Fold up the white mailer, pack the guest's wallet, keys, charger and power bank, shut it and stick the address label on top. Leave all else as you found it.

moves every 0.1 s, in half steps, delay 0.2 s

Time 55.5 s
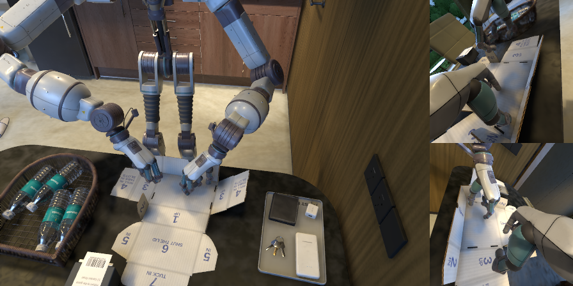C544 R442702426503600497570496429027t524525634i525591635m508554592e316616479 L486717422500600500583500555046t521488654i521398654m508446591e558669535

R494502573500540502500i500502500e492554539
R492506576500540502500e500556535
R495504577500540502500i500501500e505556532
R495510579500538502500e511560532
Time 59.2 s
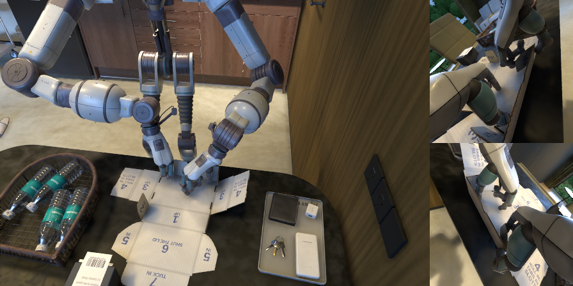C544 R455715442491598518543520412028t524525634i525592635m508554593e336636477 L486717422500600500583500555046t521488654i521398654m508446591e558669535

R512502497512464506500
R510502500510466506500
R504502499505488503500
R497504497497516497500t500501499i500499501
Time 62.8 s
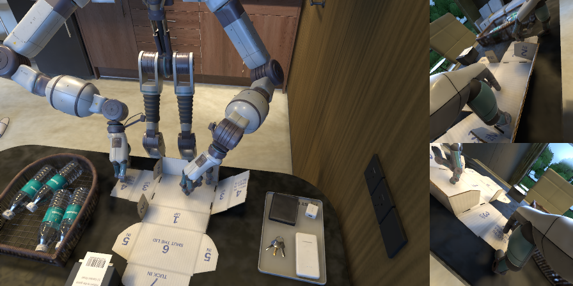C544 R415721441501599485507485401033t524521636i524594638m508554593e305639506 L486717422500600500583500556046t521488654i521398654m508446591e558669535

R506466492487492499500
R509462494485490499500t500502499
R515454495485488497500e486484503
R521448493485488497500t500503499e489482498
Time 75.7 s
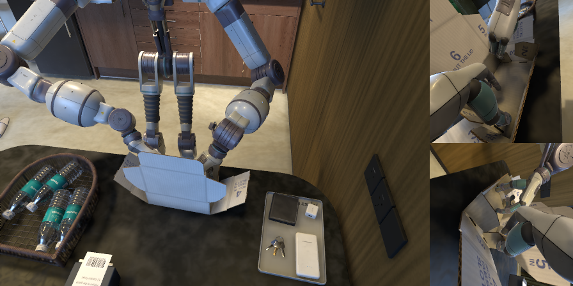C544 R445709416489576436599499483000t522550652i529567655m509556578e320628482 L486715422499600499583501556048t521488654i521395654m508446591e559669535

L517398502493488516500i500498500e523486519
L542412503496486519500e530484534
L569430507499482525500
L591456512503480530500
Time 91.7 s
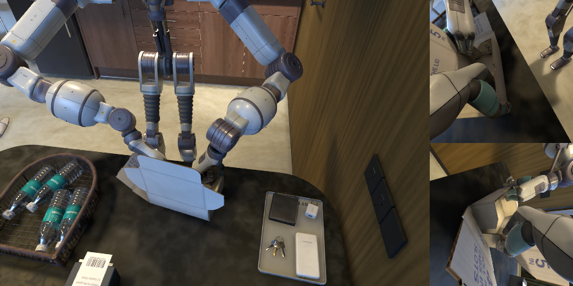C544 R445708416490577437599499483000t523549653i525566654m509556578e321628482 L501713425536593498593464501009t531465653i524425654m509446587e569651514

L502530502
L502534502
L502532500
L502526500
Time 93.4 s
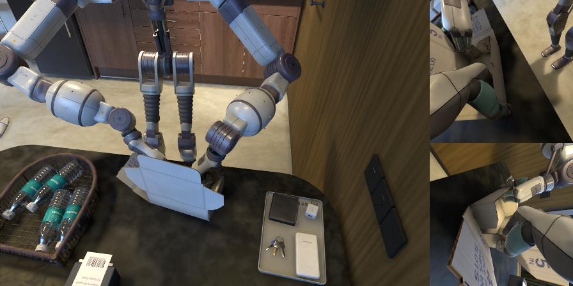C544 R445708417490577436599499483000t523549653i525566654m509556578e321628482 L501716425536593497593464502011t531468654i524427653m509446588e568652514

L502488500t493493499
L502490500t493497499i500500499m500500501
L500498502t492501500i499495500m500500503
Lt492503500i499493501
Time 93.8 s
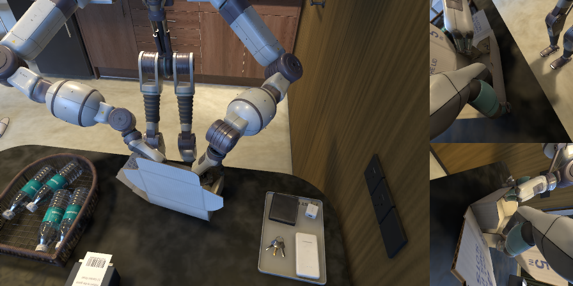C544 R445708416490577437599499483000t523549653i525566654m509556578e320627481 L502714425537593499593463501009t530464653i524424654m509446589e569651513

Lt491504500i499493501m500500503
Rt507523491 Lt490504500i499493501
L500502500t489504500i499492501
L502492500502504508500t488504500
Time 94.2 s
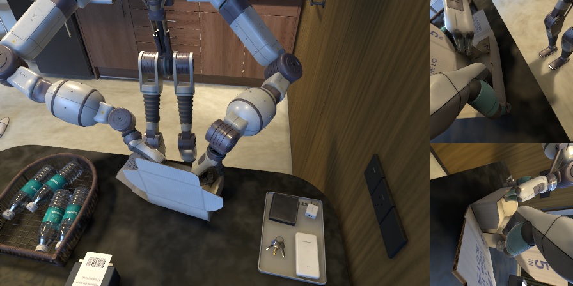C544 R445708416489577437599499483000t523549653i525566654m509556578e320627481 L502714425537593499593463501012t528466653i523420654m509446592e568651513

L502484502502504518500t491500500i499494501
L504484501503508522500t495495500i500497501
L506490499503512522500
L505494495503516522500t498493500
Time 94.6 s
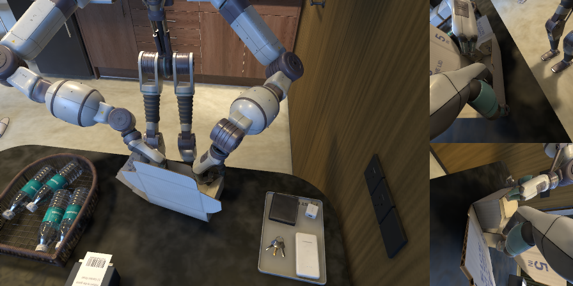C544 R445708416490577436599499483000t522549653i525566654m509556578e320627481 L502711425528596499596472499018t523468654i522413655m509446592e570650515

L505498495503518522500t497493499
L503502497502514516500t497492499
Lt496492499
hold
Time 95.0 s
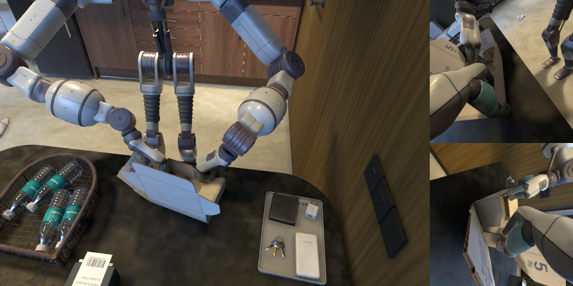C544 R445708416490577437599499483000t523549653i525566654m509556578e320627481 L502711423515599498599485491016t526466654i522412655m509446592e571650516

Lt495492499
Lt495491498
hold
L498506502t495491498
L498510502
L498514502
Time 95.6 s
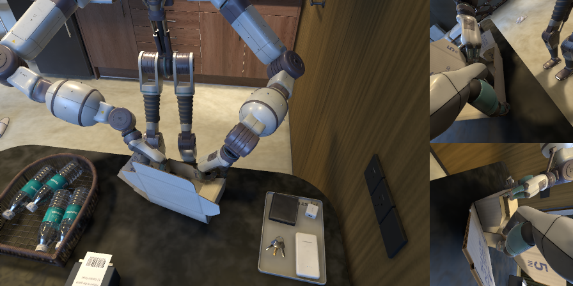C544 R445708416490577437599499483000t523549653i525566654m509556578e320627481 L502711423514599498599486491014t526463655i522411655m509446592e571650516

L498516502
L498516502
L498516502502506500500
L500516502i501504499
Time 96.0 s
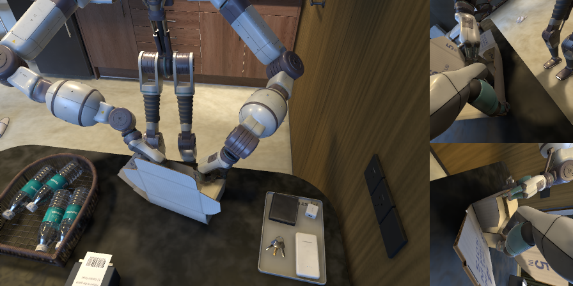C544 R445708416490577437599499483000t523549653i525566654m509556578e320628482 L502713423514599498599486491014t527462654i522410655m509446592e571651517

L500518502
L501518504i501503500
Lt495495498i501506499
Lt495491497i501510499m500500497
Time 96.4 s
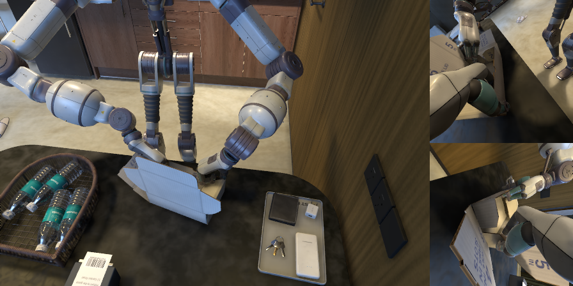C544 R445708416490577436599499483000t523549653i525566654m509556578e321628482 L502714423513599498599487491013t527462654i522411655m509446592e570651517

Lt496487496i502513498m500500496
Lt496484495i502516497m500500496
L503508503t497475491i504525493m500500496
L503500503t498467487i506534489m500500496
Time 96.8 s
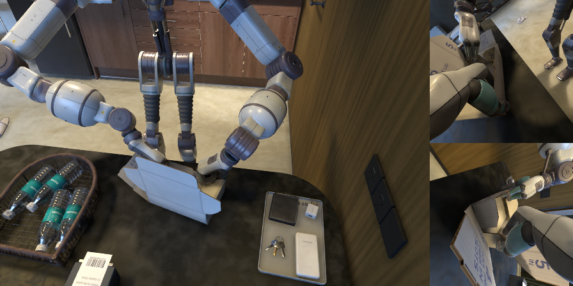C544 R445708416490577437599499483000t523549653i525566654m509556578e321628482 L502714423513599498599487491009t528459653i522413655m509446588e570651517

L503494503i506534489m500500496
L503488503t495477490m500500496
L503492503m500500496
hold
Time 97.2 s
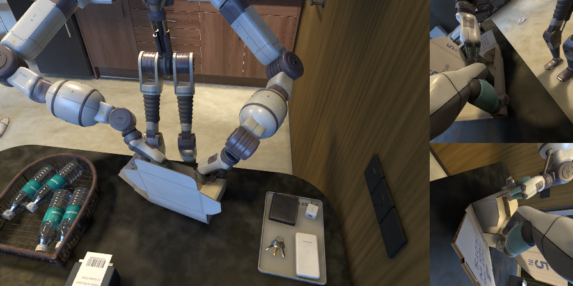C544 R445708417490577437599499483000t523549653i525566654m509556578e320628481 L502713423512599498599488492000t534444649i523419654m509445583e571651517

L501502504t492481491i505529489m500499497
hold
hold
hold
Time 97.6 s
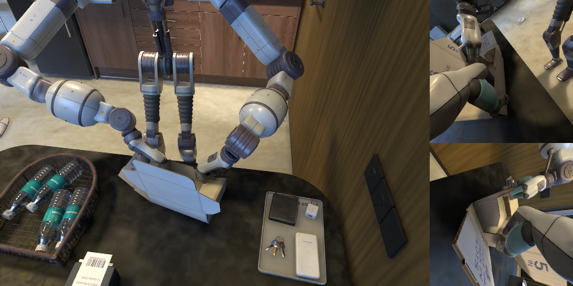C544 R445708417490577437599499483000t523549653i525566654m509556578e320627481 L502712423513599498599487492000t534444648i523420654m509444579e571651517

L503510503
L503518503
L501522504
L501522504
L501522504
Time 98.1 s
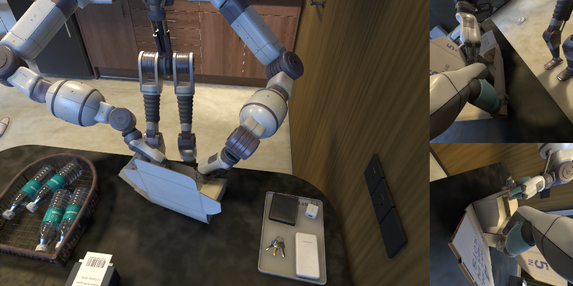C544 R445708417490577437599499483000t523549653i525566654m509556578e321627481 L502714423512599498599488492000t534444648i523420654m509444579e570651517

L501524506
L501524506
L503524505
L503524505
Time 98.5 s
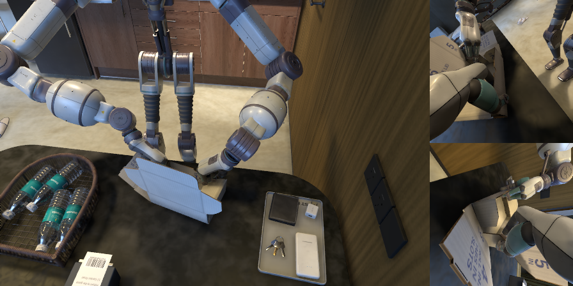C544 R445708417490577437599499483000t523549653i525566654m509556578e321627482 L502715423511599498599489492000t534443648i523421653m509444579e570652517

hold
L503522505
L503512505
L503502505
L503494505
L503484503
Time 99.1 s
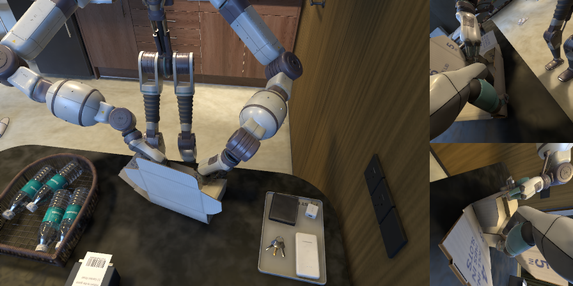C544 R445708417490577437599499483000t523549653i525566654m509556578e320628482 L502715423511599498599489492000t535443648i523421653m509444579e570652517

L503488503
hold
hold
hold
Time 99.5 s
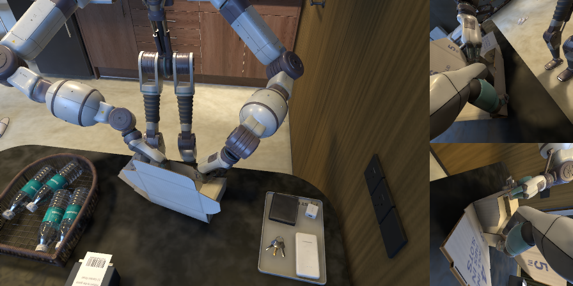C544 R445708417490577437599499483000t523549653i525566654m509556578e320627481 L502712423512599498599488492000t535443648i523421653m509444579e571651517

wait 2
L503510503
L503518503
L501522506
L501524506
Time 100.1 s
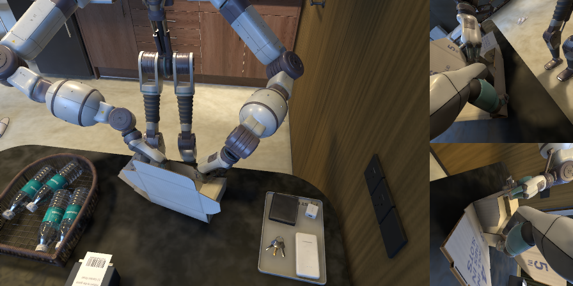C544 R445708417490577437599499483000t523549653i525566654m509556578e321627481 L502713423512599498599487492000t535443648i523421653m509444579e570651517

L501524504
L501526504
hold
hold
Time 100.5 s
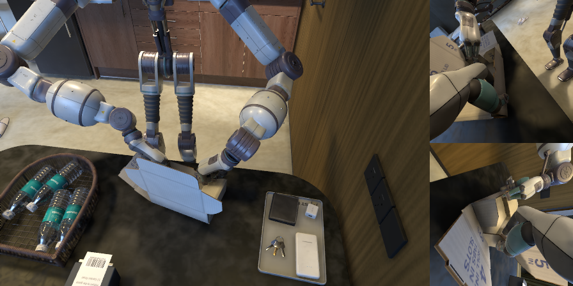C544 R445708417490577437599499483000t523549653i525566654m509556578e321627481 L502715423511599498599489492000t535443648i524422653m509444579e570652517

L503518505t490484493i504524491
L503510505t490490497i503518495
L503502503t489494498i502514496
Rt506522491i504477489 L503496503t492496499i502513496
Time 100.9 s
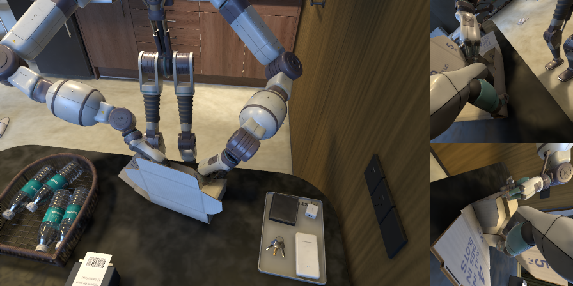C544 R445708417490577437599499483000t523549653i525566654m509556578e321628481 L502715423511599498599489492000t535443648i524422653m509444579e570652517

L501494504t491502501i501509498m500500502
Lt490515503i500501500m500500506
Lt488523504i499495501m499501512
Lt488523504i499495501m499501507
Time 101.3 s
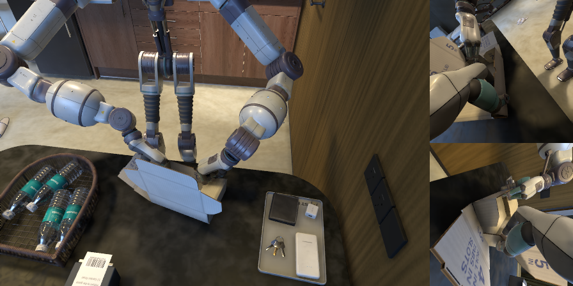C544 R445708417490577437599499483000t522549653i525566654m509556578e320627481 L502713423512599498599488491000t535445649i523421654m509444580e570651517

L503504503t487519502i499495501m500500504
Lt486513501m500500505
Lt485508500
L500502502502504498500t486505499m500499506
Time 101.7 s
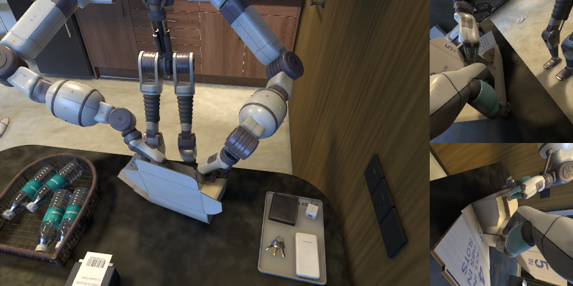C544 R445708416490577437599499483000t522549653i525566654m509556578e321627481 L502713424513599498599486491017t528469653i523416655m509446588e570651517

L499496504502496489500t486503499m500499506
L498488509500492484500t491498499i500501500m500500503
L495486507501496487500t497494500i501505500m499500500
L499490504t499493500m500500498
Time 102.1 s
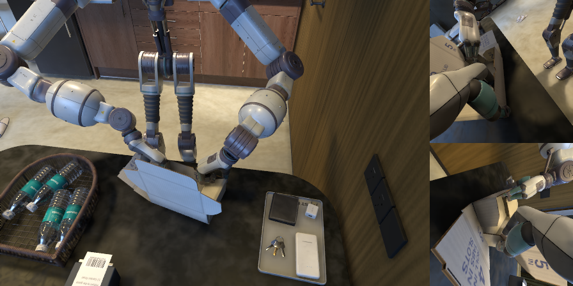C544 R445708416490577437599499483000t522549653i525566654m509556578e320627481 L502712424518598499598482495022t522473654i522415655m509446594e571650517

L502496498501510506500t499493500i501507500
L505498495501518514500t498492499i500503499
L503500497501514512500t497491499
L500500500501508506500
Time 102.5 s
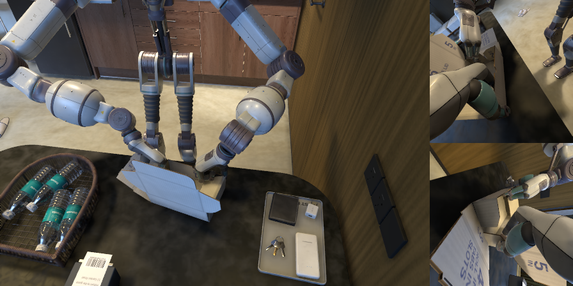C544 R445708416490577436599499483000t522549653i525566654m509556578e320627481 L502710424518598498598482494021t525471655i522415656m509445593e571650516

Rt507524491i504479491
L498500500t495492499i500503500
hold
Lt495491499
